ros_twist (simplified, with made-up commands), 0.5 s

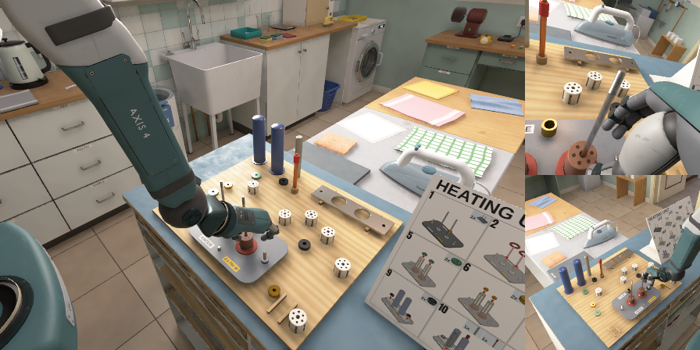R 490 -45 87, 19 28 -94, 82 -57 0, 42, tips 15 18 125, 24 75 126, 6 75 125. Base. Camera 204 -392 592, 55 58 -60, 72 -69 -2

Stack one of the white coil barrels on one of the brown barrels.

twist: {linear: {x: 0.190, y: -0.060, z: 0.017}, angular: {x: 0.01, y: 0.00, z: -0.06}}
gripper: {position: 0.042}
thumb: {thumb_x: 0.000, thumb_y: 0.000, thumb_z: 0.000}
index: {index_x: 0.000, index_y: 0.000, index_z: 0.000}
middle: {middle_x: 0.000, middle_y: 0.000, middle_z: 0.000}
cmd_vel: {linear: {x: 0.000, y: 0.000}, angular: {z: 0.000}}
